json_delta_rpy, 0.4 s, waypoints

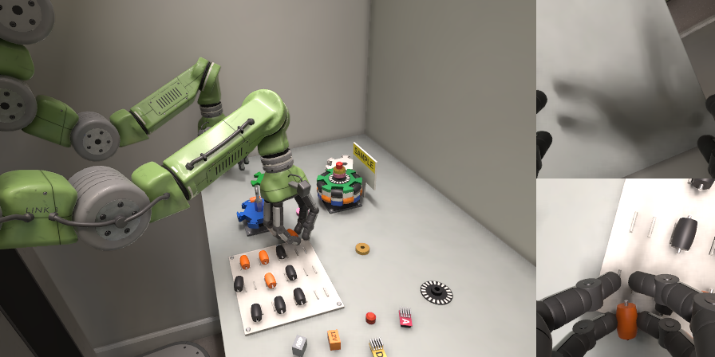R 479 -97 45, 8 -23 -97, -98 -20 -3, 5, tips 18 -11 145, 18 10 144, -18 16 146, -18 -14 146. L 412 297 47, 0 -1 -100, -81 58 0, 123, tips 18 70 147, 18 -69 147, -18 -69 147, -18 69 147. Base. Camera 285 -613 513, 24 83 -51, 94 -33 -10

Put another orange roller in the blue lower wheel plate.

{"right": {"position": {"x": -60.8, "y": 58.1, "z": 34.3}, "rotation": {"roll": 2.9, "pitch": -13.8, "yaw": 7.6}, "thumb": {"thumb_x": 0.0, "thumb_y": 0.1, "thumb_z": 0.0}, "index": {"index_x": 0.0, "index_y": -0.2, "index_z": 0.0}, "middle": {"middle_x": 0.0, "middle_y": -5.5, "middle_z": -1.8}, "ring": {"ring_x": 0.0, "ring_y": 5.9, "ring_z": -1.9}}, "left": {"position": {"x": -0.8, "y": 0.0, "z": 0.4}, "thumb": {"thumb_x": 0.0, "thumb_y": -0.1, "thumb_z": 0.0}, "index": {"index_x": 0.0, "index_y": 0.1, "index_z": 0.1}, "middle": {"middle_x": 0.0, "middle_y": 0.1, "middle_z": 0.1}, "ring": {"ring_x": 0.0, "ring_y": 0.4, "ring_z": 0.1}}, "base": {"forward": -0.1, "left": -0.1, "turn_left": 0.0}}
